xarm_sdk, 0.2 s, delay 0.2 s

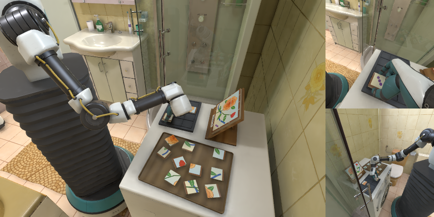R 430 -311 41, -26 29 -92, 74 67 1, 28, tips 15 17 125, 14 74 125, 6 45 63, -10 43 56, -22 42 51. Base. Camera 108 -892 674, 34 67 -66, 88 -48 -4
arm.set_servo_cartesian([430.5, -311.3, 40.9, 179.7, -23.0, 132.3])
arm.set_gripper_position(248)
arm.move_thumb(15.4, 16.5, 124.5)
arm.move_index(14.3, 74.2, 125.3)
arm.move_middle(6.3, 44.9, 63.1)
arm.move_ring(-10.0, 42.8, 55.7)
arm.move_little(-21.8, 42.0, 50.9)
base.move(0.0, 0.0, 0.0)

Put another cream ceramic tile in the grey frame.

arm.set_servo_cartesian([429.9, -309.6, 28.7, 179.7, -23.0, 132.2])
arm.set_gripper_position(114)
arm.move_thumb(16.2, 32.2, 122.2)
arm.move_index(16.3, 59.2, 122.4)
arm.move_ring(-10.1, 43.1, 55.5)
arm.move_little(-21.1, 41.2, 51.5)
base.move(0.0, 0.2, 0.0)
